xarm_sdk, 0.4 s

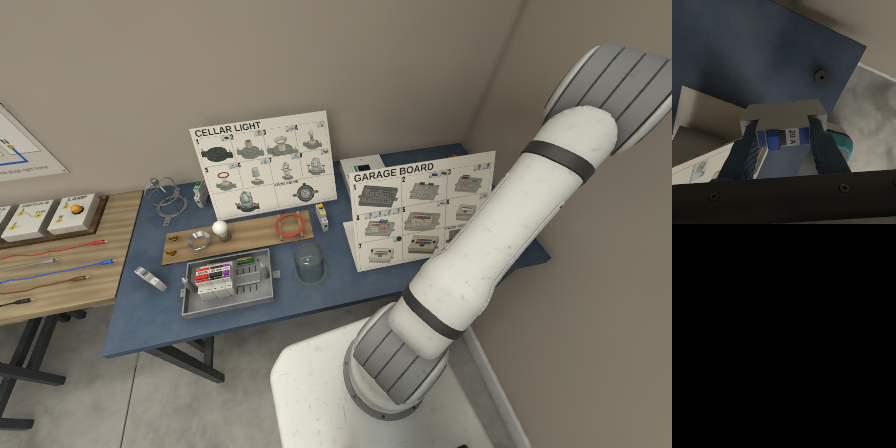R 306 -550 179, 0 -1 -100, -93 -36 0, 44. Base. Head -19 53. Camera -6 125 758, 57 -20 -80, -33 -94 0
arm.set_servo_cartesian([305.7, -550.1, 179.3, 180.0, -0.4, -69.1])
arm.set_gripper_position(339)
base.move(0.0, 0.0, 0.0)
head.move(-19.2, 52.8)

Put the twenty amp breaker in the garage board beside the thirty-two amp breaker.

arm.set_servo_cartesian([293.6, -434.7, 204.3, 180.0, -0.1, -56.2])
arm.set_gripper_position(254)
